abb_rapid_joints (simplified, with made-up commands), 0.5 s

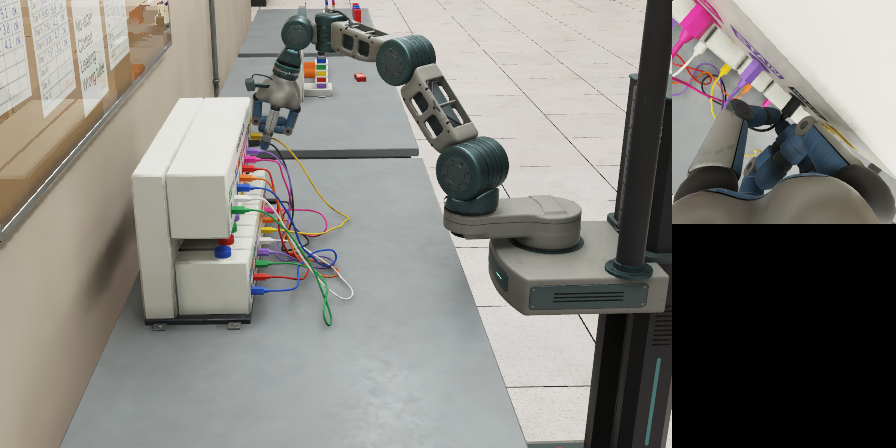R joints -4 49 34 56 -42 72 89, 653 -273 218, 30 -1 -95, -4 -100 0, 0, tips 0 -19 155, -23 0 93, 0 -3 146, 16 0 121. Torso joints 575. Base. Camera 565 1698 789, -3 -93 -37, -100 4 -1
MoveAbsJ [-3.6,49.0,34.4,55.9,-42.4,72.0,89.3], v10, fine, tool0;
g_MoveTo 0.0;
Set_thumb [0.0,-18.6,155.3];
Set_index [-23.3,0.0,93.2];
Set_middle [0.0,-2.6,146.4];
Set_ring [16.2,0.0,121.4];
Set_torso [574.5];
Set_base [0.0,0.0,0.0];

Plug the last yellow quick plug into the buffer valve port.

MoveAbsJ [-5.1,50.9,33.9,56.8,-41.9,71.5,88.4], v20, fine, tool0;
Set_thumb [0.0,-19.9,153.2];
Set_index [-24.1,0.0,95.5];
Set_middle [0.0,-5.7,146.4];
Set_ring [19.8,0.0,113.3];
Set_base [0.2,0.0,0.0];
